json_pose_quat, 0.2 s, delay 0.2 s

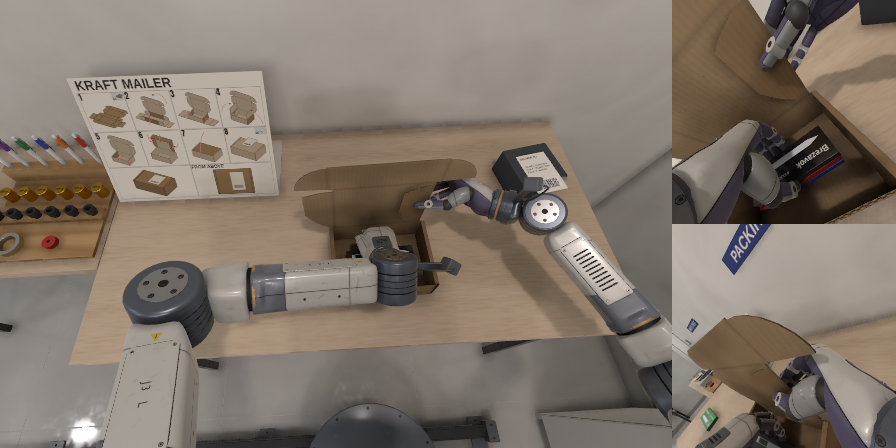R 600 -89 162, -15 94 -30, 99 15 0, 1, tips 15 36 123, 20 52 125, 5 52 125, -12 51 121, -28 50 110. L 521 -16 48, 2 0 -100, -100 -3 -2, 45, tips 15 -17 124, 20 -77 125, 4 -77 125, -13 -77 121, -27 -72 110. Base. Camera 253 86 728, 47 -1 -88, -5 -100 -2
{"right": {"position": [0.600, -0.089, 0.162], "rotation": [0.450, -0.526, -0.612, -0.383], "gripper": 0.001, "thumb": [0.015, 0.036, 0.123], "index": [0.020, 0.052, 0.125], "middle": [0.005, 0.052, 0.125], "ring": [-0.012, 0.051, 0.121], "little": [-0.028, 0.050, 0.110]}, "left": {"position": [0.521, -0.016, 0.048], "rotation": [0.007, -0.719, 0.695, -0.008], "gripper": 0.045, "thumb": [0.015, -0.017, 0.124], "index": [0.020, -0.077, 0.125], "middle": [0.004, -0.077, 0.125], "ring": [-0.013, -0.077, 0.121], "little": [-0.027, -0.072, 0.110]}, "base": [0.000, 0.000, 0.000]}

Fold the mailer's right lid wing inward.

{"right": {"position": [0.601, -0.089, 0.160], "rotation": [0.450, -0.527, -0.612, -0.382], "gripper": 0.000, "thumb": [0.015, 0.048, 0.119], "index": [0.020, 0.043, 0.121], "middle": [0.005, 0.047, 0.123], "ring": [-0.011, 0.049, 0.120]}, "left": {"position": [0.520, -0.015, 0.041], "rotation": [0.004, -0.719, 0.695, -0.006], "gripper": 0.058, "thumb": [0.015, -0.008, 0.124], "index": [0.020, -0.086, 0.126], "middle": [0.004, -0.086, 0.125], "ring": [-0.013, -0.086, 0.122], "little": [-0.027, -0.083, 0.110]}}
